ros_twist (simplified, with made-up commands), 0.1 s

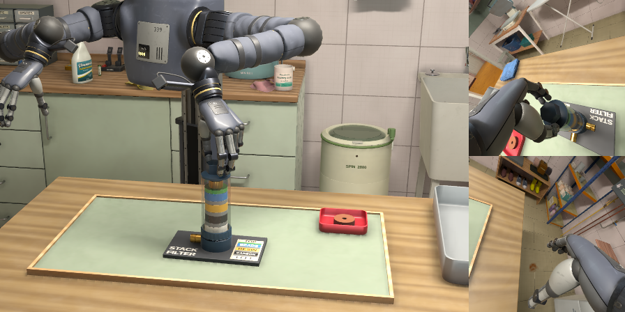R 593 7 241, 0 0 -100, 100 0 0, 96, tips 15 -12 123, 21 106 124, 4 106 125, -13 107 122, -28 104 102. L 528 540 209, 0 -1 -100, -39 -92 0, 47, tips 15 -16 124, 24 -78 126, 6 -78 126, -10 -40 66, -21 -39 60. Base. Camera 1605 1353 693, -77 -55 -33, -58 81 0

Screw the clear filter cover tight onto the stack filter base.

right_twist: {linear: {x: 0.000, y: 0.000, z: 0.000}, angular: {x: 0.00, y: 0.00, z: 0.00}}
right_gripper: {position: 0.096}
right_thumb: {thumb_x: 0.000, thumb_y: 0.000, thumb_z: 0.000}
right_index: {index_x: 0.000, index_y: 0.000, index_z: 0.000}
right_middle: {middle_x: 0.000, middle_y: 0.000, middle_z: 0.000}
right_ring: {ring_x: 0.000, ring_y: 0.000, ring_z: 0.000}
right_little: {little_x: 0.000, little_y: 0.000, little_z: 0.000}
left_twist: {linear: {x: 0.002, y: 0.003, z: 0.004}, angular: {x: 0.03, y: -0.03, z: 2.08}}
left_gripper: {position: 0.048}
left_thumb: {thumb_x: 0.000, thumb_y: 0.000, thumb_z: 0.000}
left_index: {index_x: 0.000, index_y: 0.000, index_z: 0.000}
left_middle: {middle_x: 0.000, middle_y: 0.000, middle_z: 0.000}
left_ring: {ring_x: 0.000, ring_y: 0.000, ring_z: 0.000}
left_little: {little_x: 0.000, little_y: 0.000, little_z: 0.000}
cmd_vel: {linear: {x: 0.000, y: 0.000}, angular: {z: 0.00}}
